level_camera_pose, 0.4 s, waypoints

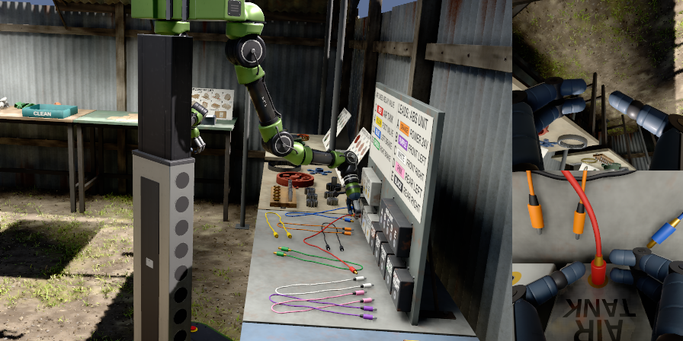R 445 714 2149, 18 98 1, -7 0 100, 25, tips 0 -22 130, 12 20 131, -12 20 131. L -283 582 2673, 15 97 21, -82 0 58, 24, tips 0 21 130, 12 -20 131, -12 -20 131. Base. Camera 766, 1 24 97, 100 -5 0
R611678787518598501493500600025t500500500i500500500m500500500 L429645918515597521418500558024t500500500i500500500m500500500 B500500500

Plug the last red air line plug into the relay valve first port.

R606674786517598502493499600024t500499500m500501500 L429645918515597521418500558023
